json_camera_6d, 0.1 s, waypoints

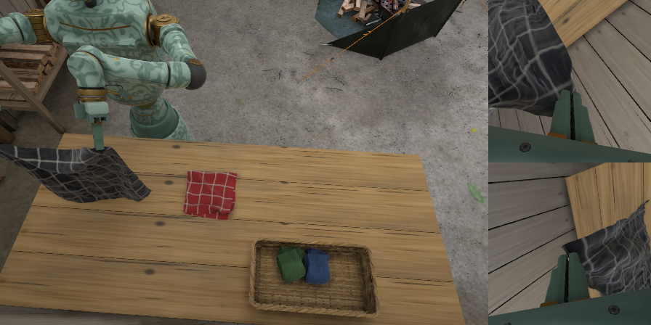R -726 -63 769, -5 94 33, 3 -33 94, 1. L -400 -49 764, -5 94 33, 61 29 -74, 2. Base. Camera 1900, 1 -48 -88
{"right": {"position": [-0.726, -0.063, 0.769], "rotation": [-0.999, -0.052, 0.012, 0.028, -0.329, 0.944], "gripper": 0.001}, "left": {"position": [-0.400, -0.049, 0.764], "rotation": [0.790, -0.166, 0.590, 0.611, 0.288, -0.737], "gripper": 0.002}, "base": [0.000, 0.000, 0.000]}

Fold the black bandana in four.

{"right": {"position": [-0.727, -0.063, 0.772], "rotation": [-0.999, -0.052, 0.012, 0.028, -0.329, 0.944], "gripper": 0.000}, "left": {"position": [-0.398, -0.048, 0.766], "rotation": [0.787, -0.172, 0.593, 0.615, 0.291, -0.733], "gripper": 0.000}, "base": [0.000, 0.000, 0.000]}
